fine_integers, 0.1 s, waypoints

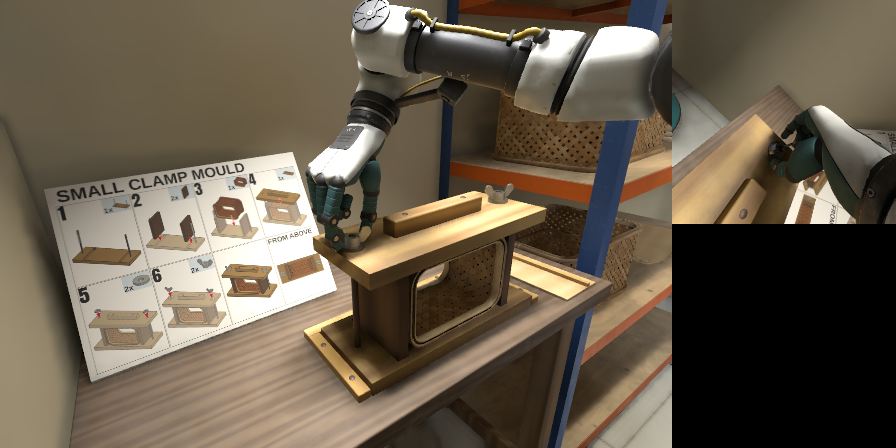R 611 -228 204, 0 0 -100, 29 96 0, 22, tips 15 21 124, 15 73 125, 7 44 74, -10 41 66, -22 39 59. Base. Camera 415 145 379, 47 -81 -36, -87 -48 -6
61149,-22783,20370,4665,31053,11,2249,1523,2108,12413,1540,7336,12527,653,4379,7396,-1003,4067,6557,-2160,3937,5921,0,0,0

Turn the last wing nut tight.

61191,-22819,20413,4538,31069,-7,1816,1523,2608,12413,1540,6936,12527,651,4379,7406,-1006,4067,6558,-2073,3944,5883,-31,-3,-4
